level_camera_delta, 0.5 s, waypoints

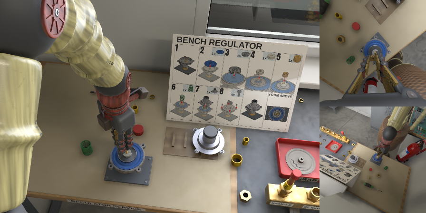R -104 801 490, -1 100 1, 67 1 -74, 18. Camera 950, 0 79 61, 100 -1 0

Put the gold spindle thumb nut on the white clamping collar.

R512507499499471499492
